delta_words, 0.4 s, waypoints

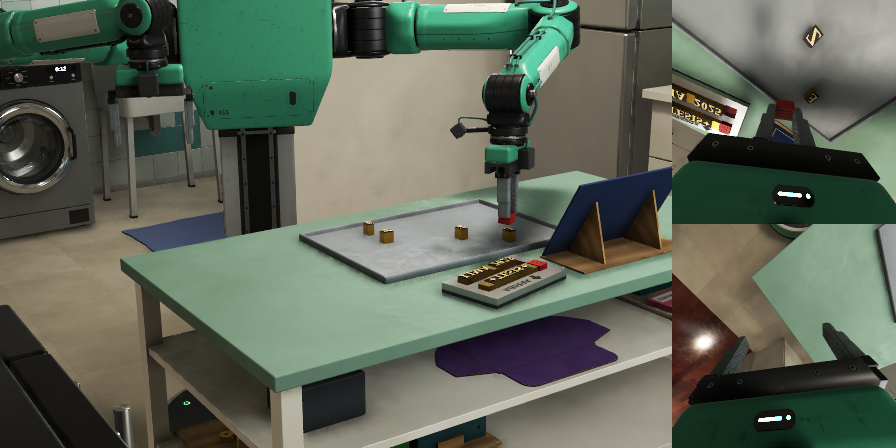R -318 350 1696, 0 100 0, 99 0 12, 110. L 299 511 1765, 1 100 -8, 49 6 87, 25. Base. Camera 1450, -1 29 96, 100 2 0

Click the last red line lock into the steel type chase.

R right 0 tipaway 0 L up 1 near 65 tipnear 2 ccw 41 tipleft 3 close 25 B500501500
